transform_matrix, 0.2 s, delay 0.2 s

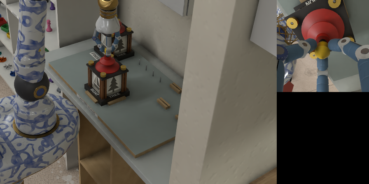R 404 80 220, 0 0 -100, 55 -84 0, 21, tips 0 -19 147, 15 9 146, -16 9 147. Base. Camera -397 -1144 1173, 49 62 -62, 81 -58 5
matrix: 0.838 0.546 0.002 0.404 0.546 -0.838 0.001 0.080 0.002 0.001 -1.000 0.220; gripper: 0.021; thumb: 0.000 -0.019 0.147; index: 0.015 0.009 0.146; middle: -0.016 0.009 0.147
base: 0.000 0.000 0.000

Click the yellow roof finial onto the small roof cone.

matrix: 0.837 0.547 0.001 0.404 0.547 -0.837 0.001 0.080 0.001 0.000 -1.000 0.222; gripper: 0.022; thumb: 0.000 -0.018 0.146; index: 0.016 0.009 0.146; middle: -0.016 0.009 0.146
